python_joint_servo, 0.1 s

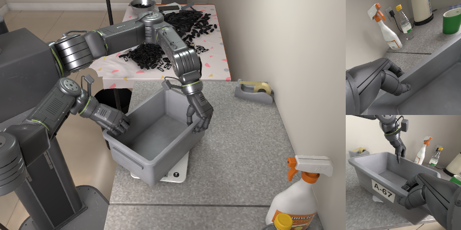R joints 95 -13 -100 122 -141 81 -44, 255 235 115, -8 47 -88, 95 30 7, 4, tips 13 32 103, 18 50 106, 2 48 105, -10 45 102, -24 45 92. L joints 120 98 -118 123 79 -61 37, 423 373 115, -7 -22 -97, -99 -7 9, 4, tips 13 -27 105, 17 -45 106, 4 -41 102, -10 -40 102, -24 -42 92. Torso joints 707. Camera 834 -103 737, -54 51 -67, 69 72 -1
right.servo_j([1.657, -0.235, -1.737, 2.129, -2.464, 1.405, -0.768])
right.gripper.move(0.004)
right.move_thumb(0.013, 0.032, 0.103)
right.move_index(0.018, 0.050, 0.106)
right.move_middle(0.002, 0.048, 0.105)
right.move_ring(-0.010, 0.045, 0.102)
right.move_little(-0.024, 0.045, 0.092)
left.servo_j([2.102, 1.709, -2.068, 2.155, 1.383, -1.059, 0.648])
left.gripper.move(0.004)
left.move_thumb(0.013, -0.027, 0.105)
left.move_index(0.017, -0.045, 0.106)
left.move_middle(0.004, -0.041, 0.102)
left.move_ring(-0.010, -0.040, 0.102)
left.move_little(-0.024, -0.042, 0.092)
torso.move(0.707)

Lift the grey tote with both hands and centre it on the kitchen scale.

right.servo_j([1.660, -0.232, -1.729, 2.128, -2.454, 1.403, -0.774])
right.gripper.move(0.013)
right.move_thumb(0.013, 0.026, 0.103)
right.move_index(0.018, 0.055, 0.106)
right.move_middle(0.001, 0.055, 0.105)
right.move_ring(-0.010, 0.050, 0.102)
right.move_little(-0.024, 0.052, 0.092)
left.servo_j([2.105, 1.713, -2.063, 2.156, 1.386, -1.065, 0.647])
left.gripper.move(0.012)
left.move_thumb(0.013, -0.023, 0.104)
left.move_index(0.017, -0.052, 0.106)
left.move_middle(0.004, -0.047, 0.103)
left.move_ring(-0.010, -0.047, 0.102)
left.move_little(-0.024, -0.050, 0.092)
